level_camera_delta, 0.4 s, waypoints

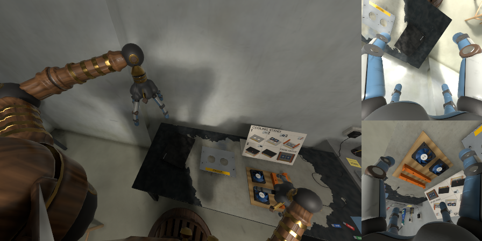R 578 808 163, 33 91 25, 24 -34 91, 180, tips 0 -100 182, 122 0 173, 0 99 182, -122 0 173. L -171 455 503, 5 100 1, -47 3 -88, 195, tips 0 110 179, 110 0 179, 0 -110 179, -110 0 179. Base. Camera 1051, 0 73 68, 100 0 0

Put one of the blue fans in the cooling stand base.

R500500500500500500480t500510501i516500490m500488501r484500490 L500500500500500500500 B500500500
